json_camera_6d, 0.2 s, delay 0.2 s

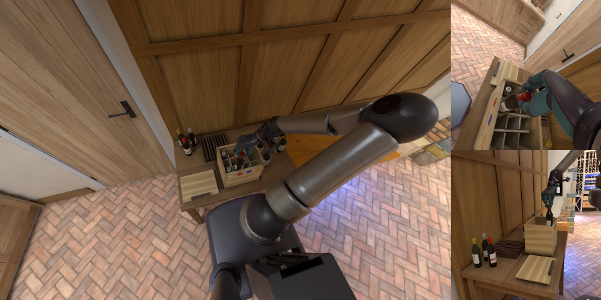R 88 24 785, -7 57 82, -100 -3 -6, 14, tips 16 32 124, 24 60 125, 4 62 125, -10 43 56, -22 42 51. Base. Camera 991, 0 -55 -84
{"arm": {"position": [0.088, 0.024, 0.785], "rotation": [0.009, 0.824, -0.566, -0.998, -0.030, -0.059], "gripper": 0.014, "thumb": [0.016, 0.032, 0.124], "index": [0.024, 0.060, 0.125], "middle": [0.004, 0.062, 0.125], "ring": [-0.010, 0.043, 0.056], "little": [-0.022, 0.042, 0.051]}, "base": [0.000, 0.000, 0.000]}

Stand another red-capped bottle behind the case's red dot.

{"arm": {"position": [0.074, 0.068, 0.851], "rotation": [0.009, 0.835, -0.549, -1.000, 0.008, -0.003], "gripper": 0.000, "thumb": [0.018, 0.059, 0.113], "index": [0.022, 0.047, 0.120], "middle": [0.006, 0.046, 0.118], "ring": [-0.011, 0.043, 0.056], "little": [-0.022, 0.042, 0.051]}, "base": [0.000, 0.000, 0.000]}
